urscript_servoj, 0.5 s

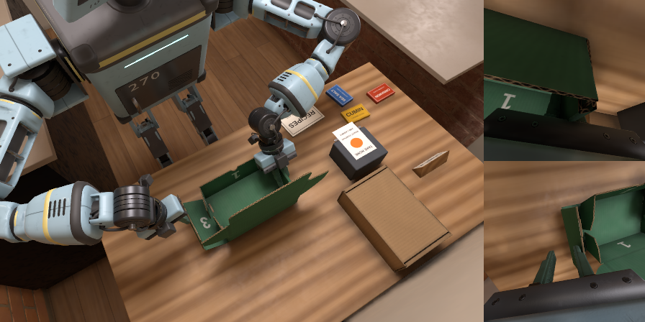R joints 105 51 -88 114 87 -75 68, 454 -182 900, 2 22 -97, 9 97 22, 35. L joints 102 38 -108 118 35 -70 92, 491 140 811, 52 -4 -85, 7 100 -1, 13. Torso joints 426. Base. Camera 765 -144 1668, -42 23 -88, 57 82 -6
servoj([1.8322, 0.8830, -1.5422, 1.9942, 1.5183, -1.3135, 1.1940]) # right
rq_move(175) # right
servoj([1.7820, 0.6677, -1.8859, 2.0566, 0.6118, -1.2175, 1.5971]) # left
rq_move(225) # left
set_torso([0.426])
set_base([0.000, 0.000, 0.0000])

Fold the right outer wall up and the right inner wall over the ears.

servoj([1.8560, 0.6005, -1.5705, 1.8816, 1.4705, -1.3607, 1.3750]) # right
rq_move(80) # right
servoj([1.7677, 0.6621, -1.8947, 2.0415, 0.5785, -1.2131, 1.6084]) # left
set_base([0.000, 0.000, 0.0001])
